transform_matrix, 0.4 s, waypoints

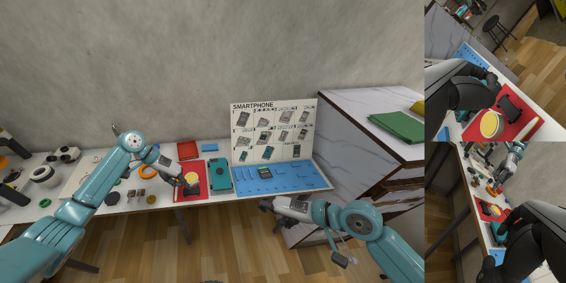R 334 -176 123, 13 22 -97, 48 84 26, 25, tips 16 19 106, 17 74 108, 6 43 74. L 451 154 111, 0 0 -100, 6 100 0, 0, tips 33 -78 95, 28 -106 124, 5 -40 64. Base. Camera 130 2 646, 72 2 -70, 3 -100 0
right matrix: -0.866 0.484 0.128 0.334 0.501 0.837 0.222 -0.176 0.000 0.257 -0.966 0.123; gripper: 0.025; thumb: 0.016 0.019 0.106; index: 0.017 0.074 0.108; middle: 0.006 0.043 0.074
left matrix: -0.998 0.055 0.003 0.451 0.055 0.998 -0.002 0.154 -0.003 -0.002 -1.000 0.111; gripper: 0.000; thumb: 0.033 -0.078 0.095; index: 0.028 -0.106 0.124; middle: 0.005 -0.040 0.064
base: 0.000 0.000 0.000

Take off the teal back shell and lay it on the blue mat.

right matrix: -0.866 0.484 0.130 0.334 0.501 0.836 0.223 -0.176 -0.001 0.258 -0.966 0.123; thumb: 0.016 0.019 0.107; index: 0.016 0.074 0.107; middle: 0.006 0.044 0.074
left matrix: -0.998 0.055 0.003 0.450 0.055 0.998 -0.002 0.154 -0.003 -0.002 -1.000 0.111; thumb: 0.032 -0.079 0.094; index: 0.029 -0.110 0.121
base: 0.091 -0.027 0.094
